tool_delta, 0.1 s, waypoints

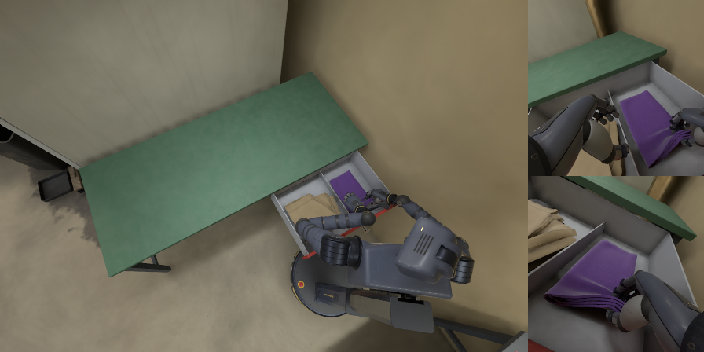R 693 1482 444, -22 97 -14, -48 1 88, 17, tips 15 30 124, 21 63 125, 4 63 125, -12 62 122, -27 64 109. L 538 1321 388, 31 93 18, 48 1 -88, 51, tips 15 -13 124, 21 -80 125, 4 -80 125, -13 -80 121, -28 -83 109. Base. Camera 2183, 1 92 38, 100 -1 0

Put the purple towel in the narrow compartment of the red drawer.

R500499498500500500511t499494500i500506500m500506500r500507500l500507500 L500500501500500500501t500500500i500500500m500500500r500500500l500500500 B500500500
